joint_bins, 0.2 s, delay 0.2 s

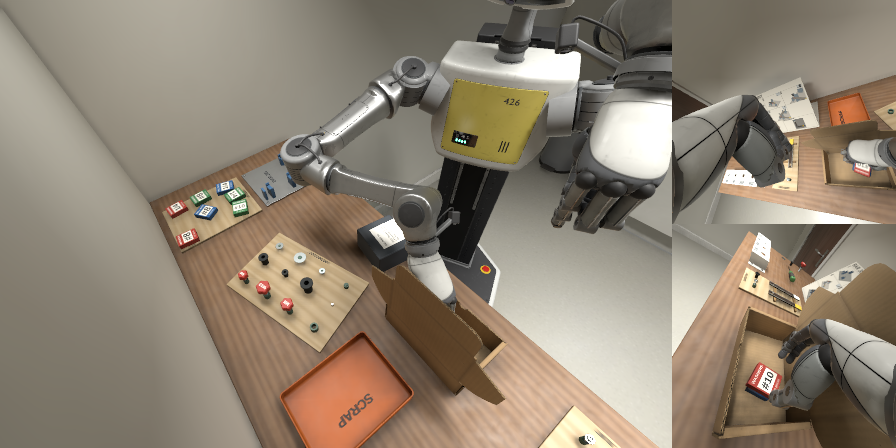R joints 70 40 -67 117 52 -69 51, 611 24 98, 0 0 -100, 75 67 0, 53, tips 13 15 134, 25 84 135, 8 84 135, -11 46 60. L joints 106 60 -59 110 86 -97 73, 613 133 441, 0 0 -100, -100 0 0, 0, tips 23 -48 86, 18 -52 135, 6 -47 80, -11 -44 72. Torso joints 705. Base. Camera 962 27 748, -55 -36 -75, -47 88 -8

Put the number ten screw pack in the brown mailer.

119 147 132 155 123 117 145 133 128 128 128 128 128 128 127 128 128 128 127 131 128 128 128 128 128 128 128 0 128 128 128 128 128 128 128 128 128 128 128 128 128 128 128 128
